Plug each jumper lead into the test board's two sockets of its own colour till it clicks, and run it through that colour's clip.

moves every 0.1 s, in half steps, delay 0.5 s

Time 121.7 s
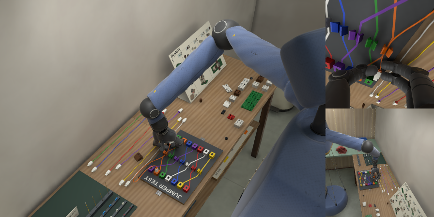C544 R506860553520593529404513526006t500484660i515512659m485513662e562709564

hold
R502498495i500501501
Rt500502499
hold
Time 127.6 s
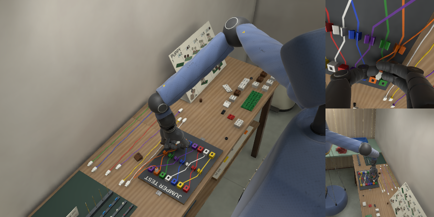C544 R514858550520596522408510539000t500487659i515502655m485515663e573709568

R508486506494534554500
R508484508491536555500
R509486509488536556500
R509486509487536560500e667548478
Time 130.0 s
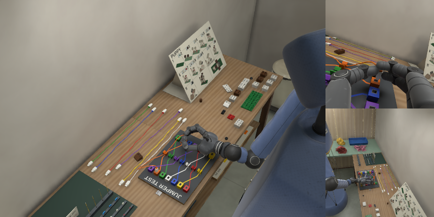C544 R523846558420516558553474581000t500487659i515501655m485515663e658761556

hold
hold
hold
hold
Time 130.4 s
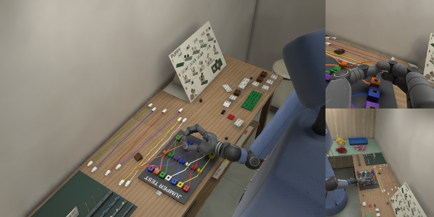C544 R523847558420515558553473581000t500487659i515501655m485515663e657761556

hold
hold
hold
hold
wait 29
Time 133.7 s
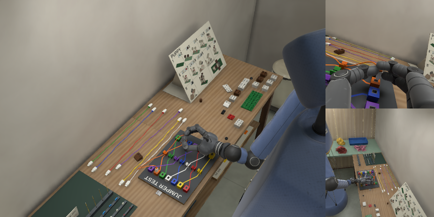C544 R523847558420515558553473581000t500487659i515501655m485515663e657761556

hold
hold
hold
hold
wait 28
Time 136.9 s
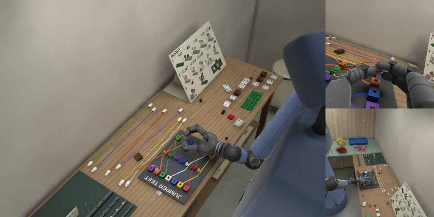C544 R523847558420515558553473581000t500487659i515501655m485515663e657761556

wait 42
R497502497
R496508498499498502500
R496506498
hold
hold
hold
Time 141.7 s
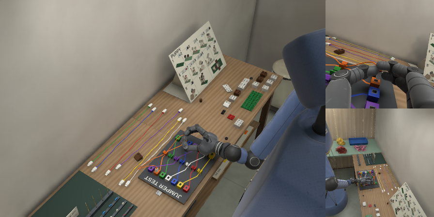C544 R523847558420515558553473581000t500487659i515501655m485515663e657762555

hold
hold
hold
hold
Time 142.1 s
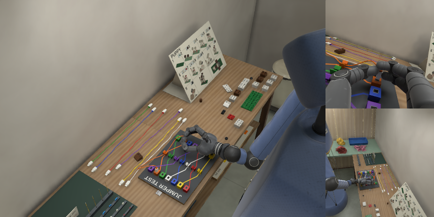C544 R522848558419515557552474581000t500487659i515501655m485515663e657762555

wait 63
R503498499492496499500
R502498501486492498500
R503496503484490497500
R501496503484490497500
R502496501488494497500
hold
R499496497500498500500
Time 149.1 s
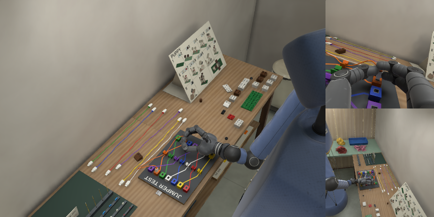C544 R523848559418517555551477583000t500487659i515501655m485515663e659759557

hold
hold
hold
hold
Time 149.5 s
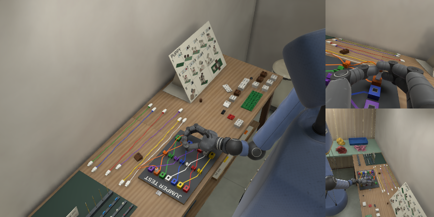C544 R523848559416524549546485587000t500487659i515501655m485515663e662753559

hold
hold
hold
hold
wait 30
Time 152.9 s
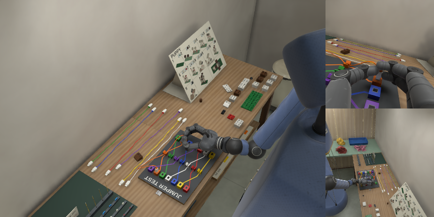C544 R523848559416524548546485588000t500487659i515501655m485515663e662753559

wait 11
R499500497503502499500
R499502497506504496500
R497502497503504497500
R498500499
R497500501
R498500499
R499502497
R499502497e493500501
R499502497e493500501
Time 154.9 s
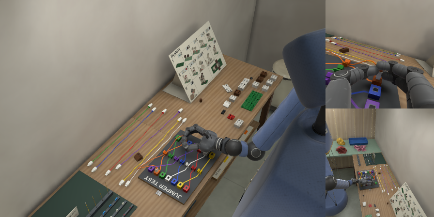C544 R522849559417524550547482586000t500487659i515501655m485515663e661755558

R499504497e496502500
hold
Rt500520486i500493496m500475486
hold
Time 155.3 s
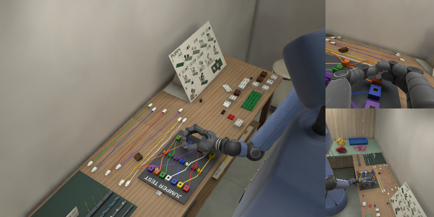C544 R522850559417524550547482586000t500487659i515501655m485515663e660755558

hold
R502506496
R502510495
R502514495
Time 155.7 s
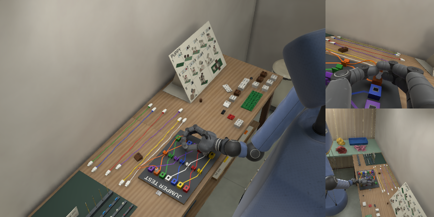C544 R522850559417524551547482586000t500488659i515502655m485515663e660755558

R502516495
R502514495
R502512495
hold
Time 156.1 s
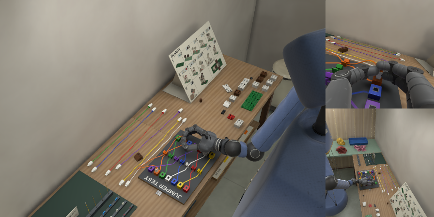C544 R522851559417524550547482586000t500488659i515502656m485515663e660755558

hold
R502504496
R502498496m500478488
Rt500513490i500498498m500481489
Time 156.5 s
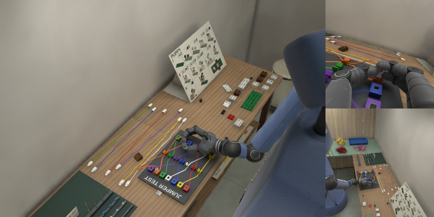C544 R522852559417523550547482586000t500488659i515502656m485516664e659756558

Rt500501496i500509502m500493494
Rt500493499i500516504m500502496
R502498496t500492500i500517505m500503497
Rt500492501i500511503m500504498
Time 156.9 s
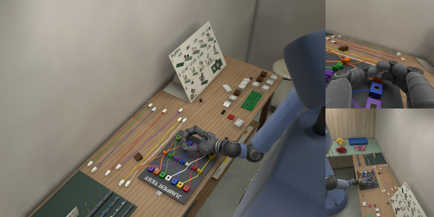C544 R522852559417524550547482586000t500488659i515502656m485515664e660756558

Rt500496500
Rt500499500i500501500m500501500
hold
hold
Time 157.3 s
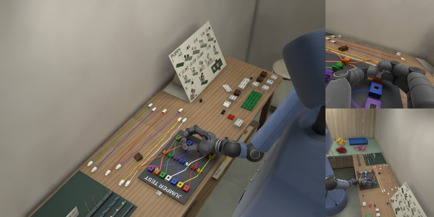C544 R522852559417524550547482586007t500485658i515511658m485516661e660756558

R510482493t500499500i500501500m500501500
R517464486503500499500
R514442484503500497500e526464509
R497430483509496491500i500501500e518456514
R453450477528488471500e482468521
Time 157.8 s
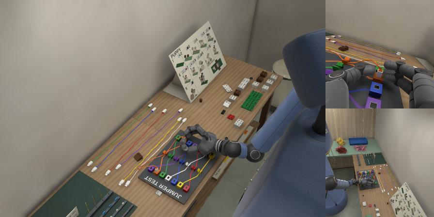C544 R522852559417524550547482586017t500480659i515519660m485519660e660756558

R413482470546480450500e441488524
R386500465555472439500e411492528
R382504461557468436500e397486529
R383506459557462436500e389476529
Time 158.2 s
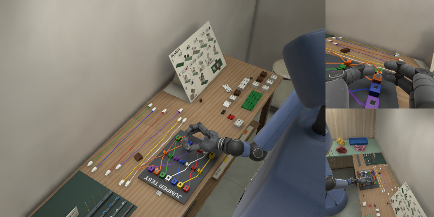C544 R525843557417525551547480586018t500479659i515520660m485520660e664750559

R386506461554460437500e384464530
R397502465546460441500e392454527
R408500470537462446500e401450522
R420502473531464450500e408456514
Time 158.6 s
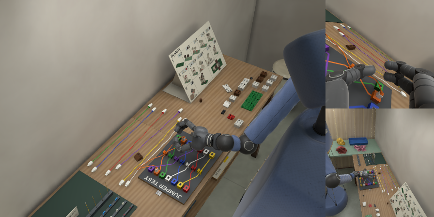C544 R506840551421537548518439577019t500479659i515520660m485520660e646748565

R430500476524468456500e420466508
R439500480518470460500e419464506
R443502481513470460500e398448503
R439500480512468459500e384448495
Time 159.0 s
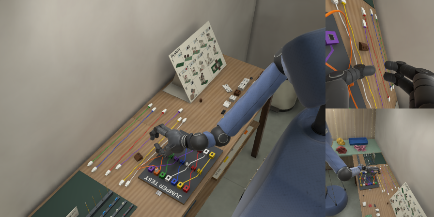C544 R482843543427553544467417545019t500479659i515520660m485520660e622741570

R433502479511464455500e378456485
R430504476511460450500e369462475
R425500476507456449500e359454464
R420502473504450447500e351452451
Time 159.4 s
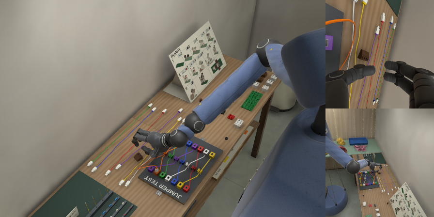C544 R467844538436566538435426518019t500479659i515520660m485520660e601732571

R414504473502444446500e357480439
R418504473500444450500e376508434
R426504474495448456500e385510429
R432504476493452462500
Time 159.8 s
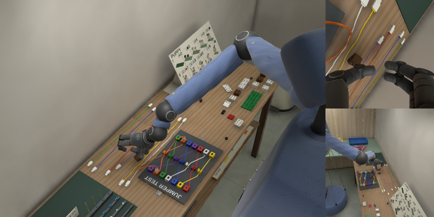C544 R453845534450581529414451490019t500479659i515520660m485520660e574722566

R435504478492454468500
R439506480492458473500
R445508482492460474500
R457518483493470482500
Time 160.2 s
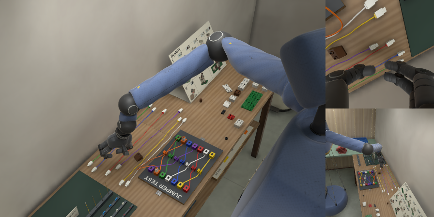C544 R436847529474595515414484453019t500479659i515520660m485520660e547720553

R478536490497484492500
R495540496499494497500
R502520501
hold
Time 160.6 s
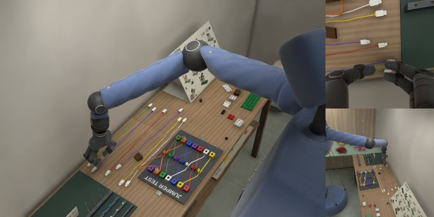C544 R423849525494600503432498426019t500479659i515520660m485520660e524718534

hold
hold
R501516492t500501500i500499500m500499500
R506532487t500503499i500497499m500498499
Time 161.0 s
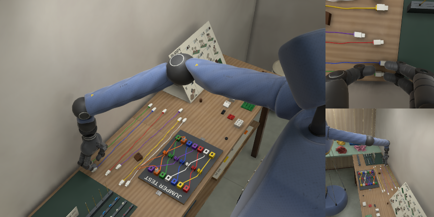C544 R419856523500600499441500419019t500479659i515520660m485520660e517723526

R508536488t500501500i500499500m500499500
R505524489t500503499i500497499m500498499
R514512478t500501500i500499500m500498500
R524504467t500501499i500498499e508500508
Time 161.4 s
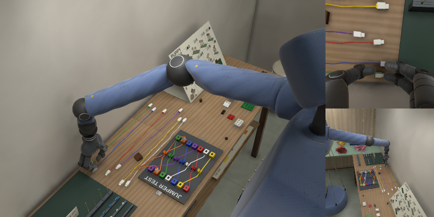C544 R419857523500600500441500419019t500479659i515520660m485520660e517724526

R529502460t500503499i500497499m500499501
R526502461t500505498i500496499m500499501
R519500471t500502499i500498499m500500501
R510494483t500497500i500503500m500504501
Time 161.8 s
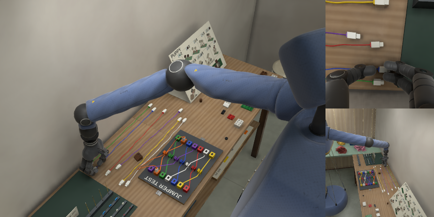C544 R420863521500600499441500419014t500481658i515518660m485517658e518727525

R503480493t500493502i500506501m500506501
R502472496
R503478499i500504501m500503501
R501490498
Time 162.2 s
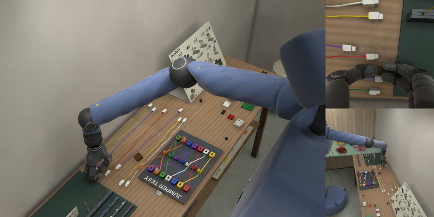C544 R425864514500600500441500419008t500485657i515515659m485515658e521727529

hold
hold
hold
R486492522503500503500i500499500m500499500
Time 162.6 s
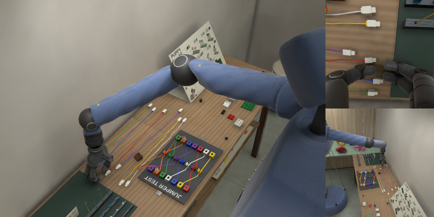C544 R426860512500600500441500419019t500479658i515520659m485520660e522724530

R468486547506500507500
R459482563506498507500
R456484566508498508500
R458484560507498510500t500501500
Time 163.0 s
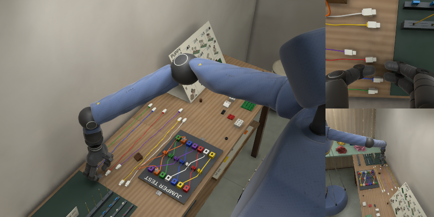C544 R426860512500600500441500419020t500478658i515521660m485521660e521724530

R466486546505498509500
R482490525
hold
R500498496502500501500
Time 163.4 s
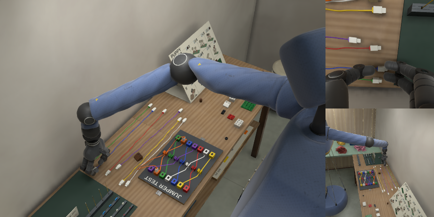C544 R419858523496600503442500419020t500478658i515520660m485520660e519723528

Re491500490
hold
hold
R505514493t500503500i500497500m500497500
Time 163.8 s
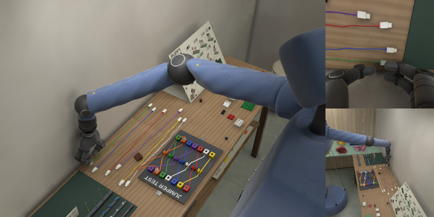C544 R413856532492600505442499418019t500479658i515520660m485520660e519723527

R507530488t500501500i500499500m500499500
R507534490t500502500i500497500m500498500
R505524493t500501499m500499499
R514512489t500501500m500499500
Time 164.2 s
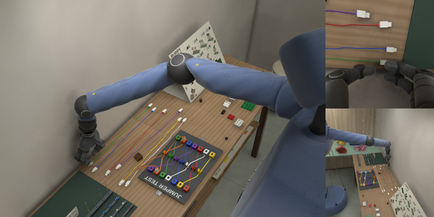C544 R412856532492599506442500418019t500479658i515520660m485520660e518722527

R527504479t500502499m500498499
R535500476t500504498i500497498m500497499
R534500473t500506498i500496498m500495499
R533498475t500499501i500501500m500501501
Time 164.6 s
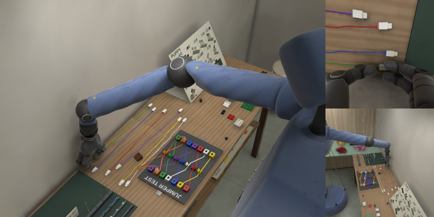C544 R414862531492600506442500418015t500481658i515518660m485518660e518726526

R528498475t500493502i500506501m500506501
R519496487i500507502
R508492492m500505501
R502480496e494488499
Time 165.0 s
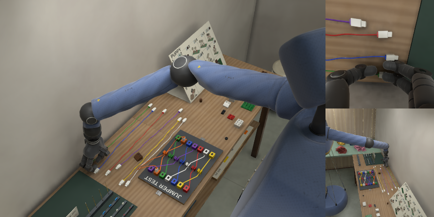C544 R419863527491599506442500418010t500484657i515516659m485516659e523726532

R500472496
R501478498
hold
R501498498
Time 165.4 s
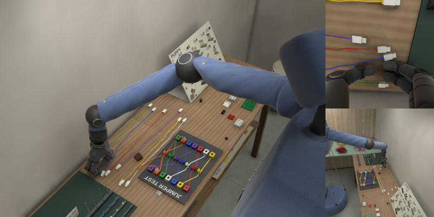C544 R424863523491599506442500418019t500479658i515520660m485520660e526726535

hold
hold
hold
R477488516t500501500i500499500m500499500
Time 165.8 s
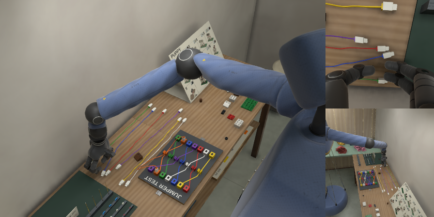C544 R424860523491599506442500418021t500477658i515521660m485521660e526722536

R454482534499500497500
R445480539
R450482533
R470486519
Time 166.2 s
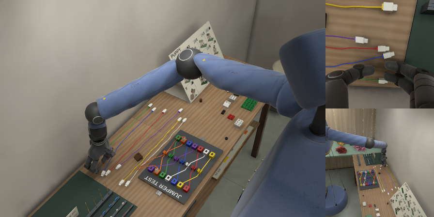C544 R424860523492599506442500418021t500477658i515521660m485521660e526723536

hold
hold
hold
R506516496t500503500i500497500m500497500
